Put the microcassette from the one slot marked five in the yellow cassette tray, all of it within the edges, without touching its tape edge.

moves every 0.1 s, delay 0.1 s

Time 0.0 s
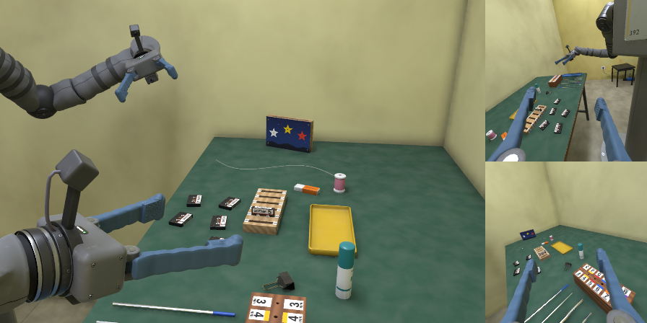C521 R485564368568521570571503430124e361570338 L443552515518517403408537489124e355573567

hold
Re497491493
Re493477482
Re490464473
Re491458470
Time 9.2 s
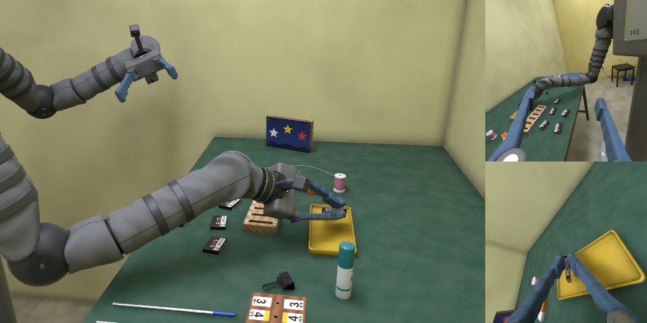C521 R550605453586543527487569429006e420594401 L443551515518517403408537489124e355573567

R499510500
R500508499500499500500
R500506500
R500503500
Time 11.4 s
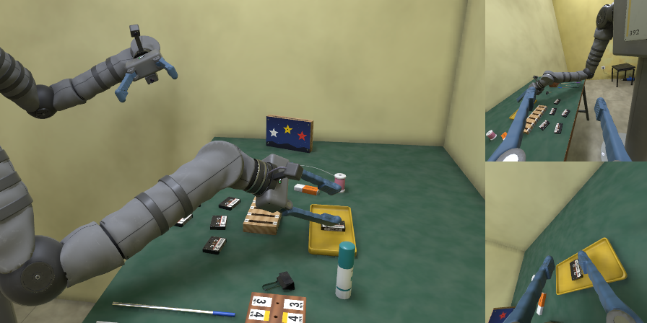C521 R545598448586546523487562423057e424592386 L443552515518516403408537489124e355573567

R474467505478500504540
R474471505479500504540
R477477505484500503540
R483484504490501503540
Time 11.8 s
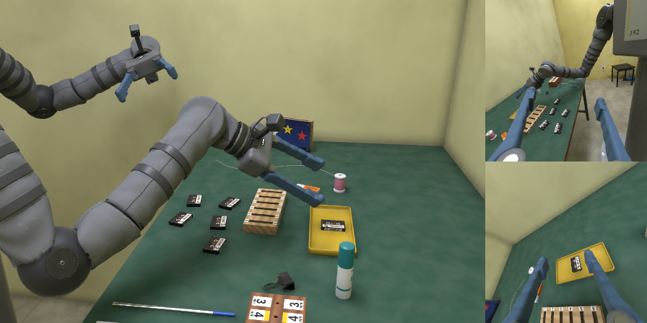C521 R536586450583554509485538409097e434587386 L443552515518516403408537489124e355573567

R490491503495501502527e511494501
hold
hold
hold
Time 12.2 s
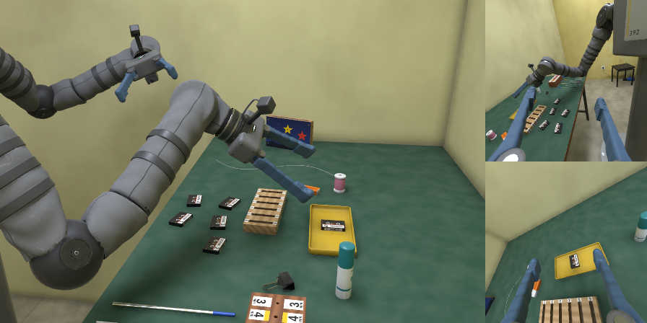C521 R533584451583556506483534408124e437585386 L443551515518517403408537489124e355573567

hold
hold
hold
hold
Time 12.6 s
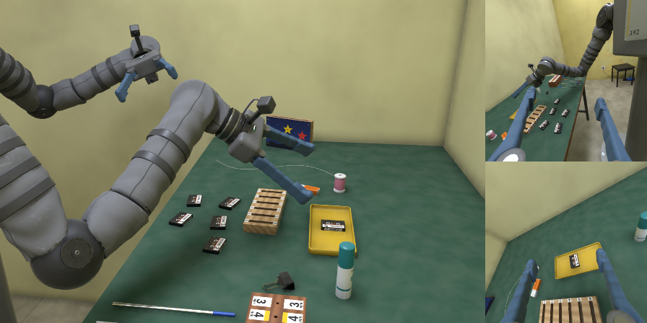C521 R533584451583556506483534408124e437585386 L443551515518517403408537489124e355573567

hold
hold
hold
hold
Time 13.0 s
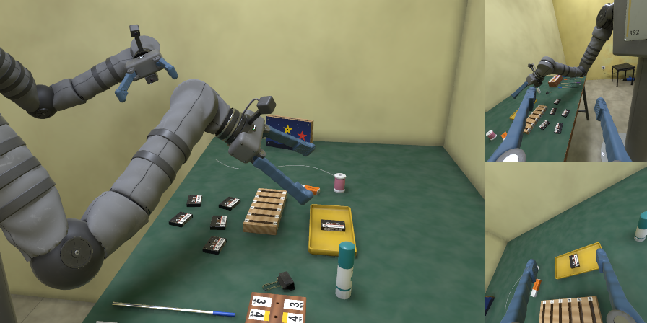C521 R533584451583556506483534408124e437585386 L443552515518517403408537489124e355573567

done
